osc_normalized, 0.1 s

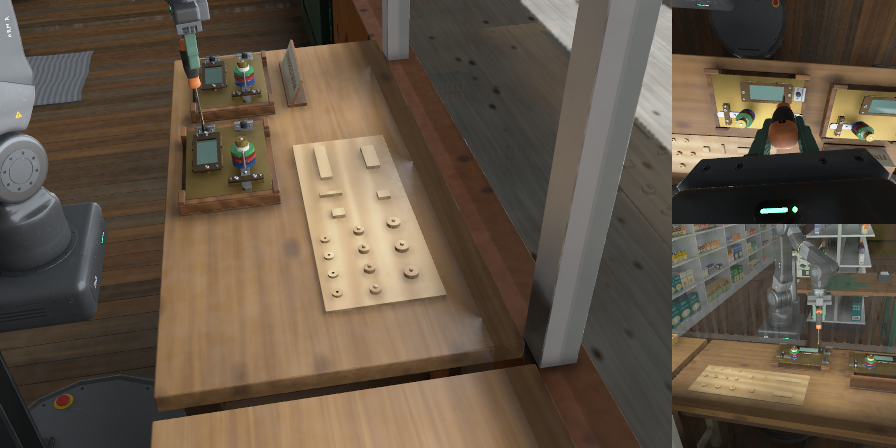R 385 281 217, 0 0 -100, -14 99 0, 31. Base. Camera 480 -1080 815, 10 79 -61, 99 -16 -4

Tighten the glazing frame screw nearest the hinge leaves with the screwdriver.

[0.001, 0.027, -0.008, -0.004, -0.001, 0.197, 1.00, 0.000, 0.000, 0.000]
